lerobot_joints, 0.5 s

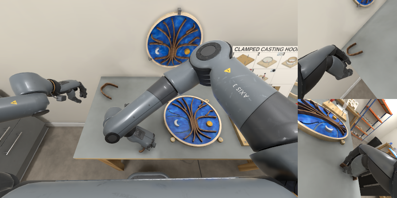R joints 92 12 -104 109 109 -90 -140, 298 5 24, -3 -7 -100, -37 -93 7, 6, tips 17 36 124, 25 58 125, 6 58 125, -13 40 66. L joints 41 110 -70 134 50 -26 51, 482 328 134, 0 0 -100, -97 26 0, 15, tips 17 -31 124, 25 -62 125, 6 -62 124, -13 -41 67. Torso joints 739. Base. Camera 124 -1 605, 59 -1 -81, -2 -100 0
{"right_j1.pos": 92.1, "right_j2.pos": 12.4, "right_j3.pos": -104.0, "right_j4.pos": 108.6, "right_j5.pos": 109.2, "right_j6.pos": -90.3, "right_j7.pos": -139.7, "right_grip.pos": 6, "right_thumb_x.pos": 16.6, "right_thumb_y.pos": 35.7, "right_thumb_z.pos": 123.9, "right_index_x.pos": 24.5, "right_index_y.pos": 58.3, "right_index_z.pos": 124.8, "right_middle_x.pos": 5.6, "right_middle_y.pos": 58.1, "right_middle_z.pos": 124.6, "right_ring_x.pos": -13.1, "right_ring_y.pos": 40.0, "right_ring_z.pos": 66.4, "left_j1.pos": 40.6, "left_j2.pos": 110.0, "left_j3.pos": -69.7, "left_j4.pos": 134.5, "left_j5.pos": 50.0, "left_j6.pos": -25.8, "left_j7.pos": 51.3, "left_grip.pos": 16, "left_thumb_x.pos": 17.0, "left_thumb_y.pos": -30.6, "left_thumb_z.pos": 123.7, "left_index_x.pos": 24.9, "left_index_y.pos": -62.2, "left_index_z.pos": 124.7, "left_middle_x.pos": 5.6, "left_middle_y.pos": -62.5, "left_middle_z.pos": 124.0, "left_ring_x.pos": -13.1, "left_ring_y.pos": -40.5, "left_ring_z.pos": 66.5, "t1.pos": 738.9, "forward.pos": 0.0, "left.pos": 0.0, "turn_left.pos": 0.0}

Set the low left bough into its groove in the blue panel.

{"right_j1.pos": 92.0, "right_j2.pos": 12.3, "right_j3.pos": -104.1, "right_j4.pos": 108.5, "right_j5.pos": 109.1, "right_j6.pos": -90.2, "right_j7.pos": -139.7, "right_grip.pos": 0, "right_thumb_x.pos": 19.3, "right_thumb_y.pos": 60.2, "right_thumb_z.pos": 114.5, "right_index_x.pos": 23.3, "right_index_y.pos": 45.8, "right_index_z.pos": 120.5, "right_middle_x.pos": 5.6, "right_middle_y.pos": 46.5, "right_middle_z.pos": 119.7, "right_ring_x.pos": -13.1, "right_ring_y.pos": 40.5, "right_ring_z.pos": 63.9, "left_j1.pos": 40.6, "left_j2.pos": 110.0, "left_j3.pos": -69.7, "left_j4.pos": 134.5, "left_j5.pos": 50.1, "left_j6.pos": -25.8, "left_j7.pos": 51.3, "left_grip.pos": 16, "left_thumb_x.pos": 16.4, "left_thumb_y.pos": -30.3, "left_thumb_z.pos": 123.5, "left_index_x.pos": 25.4, "left_index_y.pos": -62.1, "left_index_z.pos": 124.7, "left_middle_x.pos": 5.6, "left_middle_y.pos": -62.5, "left_middle_z.pos": 124.0, "left_ring_x.pos": -13.4, "left_ring_y.pos": -41.0, "left_ring_z.pos": 66.1, "t1.pos": 738.9, "forward.pos": 0.0, "left.pos": 0.0, "turn_left.pos": 0.0}
